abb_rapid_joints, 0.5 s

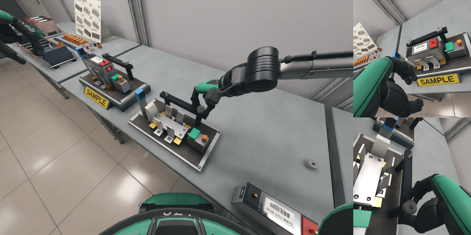R joints 131 56 -123 133 71 -46 50, 423 -89 118, 1 0 -100, 82 58 1, 21, tips 13 28 124, 24 64 125, 6 66 125, -10 43 56, -22 42 51. L joints 72 81 -34 97 87 -84 3, 495 436 274, 0 0 -100, -98 17 1, 36, tips 15 -21 124, 24 -72 125, 7 -72 126, -10 -40 66, -22 -39 59. Torso joints 240. Base. Head 0 45. Camera 137 -1 435, 61 0 -79, 0 -100 0
T_ROB_R: MoveAbsJ [130.7,56.1,-123.3,133.1,71.2,-46.4,49.9], vmax, fine, tool0;
T_ROB_R: g_MoveTo 21.1;
T_ROB_R: Set_thumb [13.2,28.5,123.8];
T_ROB_R: Set_index [24.3,63.5,124.6];
T_ROB_R: Set_middle [6.5,65.5,125.1];
T_ROB_R: Set_ring [-9.8,42.6,55.7];
T_ROB_R: Set_little [-21.8,41.6,50.5];
T_ROB_L: MoveAbsJ [71.6,81.3,-34.2,96.9,87.3,-83.8,3.2], vmax, fine, tool0;
T_ROB_L: g_MoveTo 36.3;
T_ROB_L: Set_thumb [15.4,-21.0,124.0];
T_ROB_L: Set_index [23.9,-72.2,125.2];
T_ROB_L: Set_middle [6.7,-72.4,125.5];
T_ROB_L: Set_ring [-9.8,-40.1,66.0];
T_ROB_L: Set_little [-21.5,-39.4,59.2];
Set_torso [240.4];
Set_base [0.0,0.0,0.0];
Set_head [0.1,44.7];

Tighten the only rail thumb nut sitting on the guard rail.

T_ROB_R: MoveAbsJ [126.3,51.3,-117.8,135.3,61.5,-62.0,77.2], vmax, fine, tool0;
T_ROB_R: g_MoveTo 6.3;
T_ROB_R: Set_thumb [17.7,44.4,119.2];
T_ROB_R: Set_index [23.1,57.5,122.7];
T_ROB_R: Set_middle [6.1,56.6,122.0];
T_ROB_R: Set_ring [-10.1,42.2,55.9];
T_ROB_R: Set_little [-21.1,40.8,51.1];
T_ROB_L: MoveAbsJ [71.4,81.4,-34.2,96.9,87.5,-83.5,3.1], vmax, fine, tool0;
T_ROB_L: g_MoveTo 36.6;
T_ROB_L: Set_thumb [15.5,-20.6,124.1];
T_ROB_L: Set_index [23.9,-71.7,125.2];
T_ROB_L: Set_middle [6.6,-72.9,125.5];
T_ROB_L: Set_ring [-9.8,-40.2,65.8];
T_ROB_L: Set_little [-20.9,-39.4,58.6];
Set_base [-0.2,-0.1,0.0];
